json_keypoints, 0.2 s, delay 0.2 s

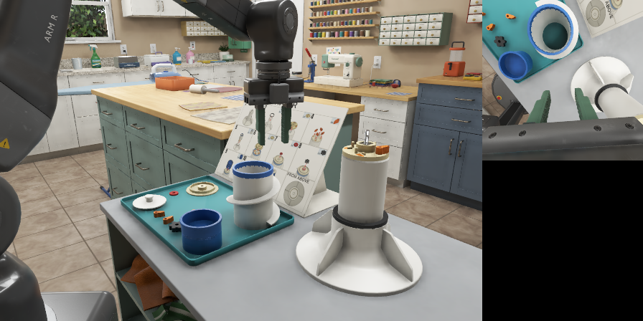R 437 -388 244, 0 0 -100, 22 -98 0, 39. Base. Camera -296 -319 437, 95 0 -31, -1 -100 -2
{"arm": {"points": [437.3, -387.8, 364.3, 430.5, -359.0, 244.3, 443.5, -416.9, 244.4]}, "base": [0.0, 0.0, 0.000]}

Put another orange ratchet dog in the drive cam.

{"arm": {"points": [482.6, -291.5, 303.4, 477.4, -261.4, 183.6, 486.9, -319.9, 183.2]}, "base": [0.0, -0.1, 0.000]}
